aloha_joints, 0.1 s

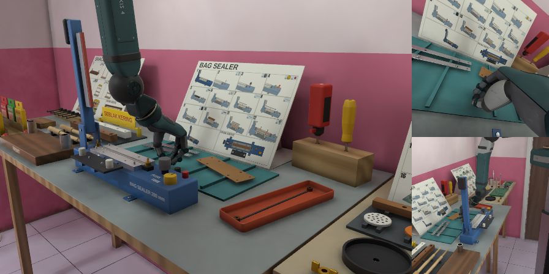R joints 54 88 87 -32 21, 394 -410 837, 19 10 -98, 34 -94 -3, 8, tips 14 35 124, 24 59 126, 6 58 125. Torso joints 934. Base. Camera -499 -459 1138, 96 -5 -26, -6 -100 -1
[0.936, 1.539, 1.518, -0.563, 0.361, 0.08, 0.014, 0.035, 0.124, 0.024, 0.059, 0.126, 0.006, 0.058, 0.125, 0.934, 0.000, 0.000, 0.000]

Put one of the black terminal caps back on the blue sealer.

[0.938, 1.515, 1.545, -0.567, 0.359, 0.00, 0.016, 0.044, 0.122, 0.023, 0.054, 0.124, 0.006, 0.056, 0.124, 0.934, 0.000, 0.000, 0.000]
